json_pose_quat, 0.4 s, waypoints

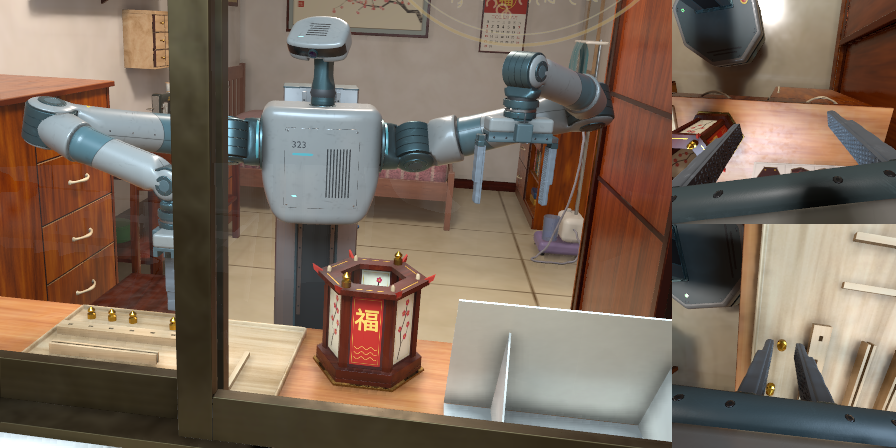R 447 -308 73, 0 0 -100, 98 -20 0, 32. L 462 377 322, 0 0 -100, 0 100 0, 128. Base. Camera 1818 -70 655, -96 6 -28, 5 100 4
{"right": {"position": [0.447, -0.308, 0.073], "rotation": [0.002, -0.775, -0.632, -0.001], "gripper": 0.032}, "left": {"position": [0.462, 0.377, 0.322], "rotation": [0.001, 0.000, -1.000, 0.000], "gripper": 0.128}, "base": [0.000, 0.000, 0.000]}

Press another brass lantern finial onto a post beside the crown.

{"right": {"position": [0.443, -0.318, 0.058], "rotation": [-0.001, -0.771, -0.637, -0.001]}, "left": {"position": [0.463, 0.377, 0.322], "rotation": [0.001, 0.000, -1.000, -0.001]}, "base": [0.001, 0.000, 0.000]}
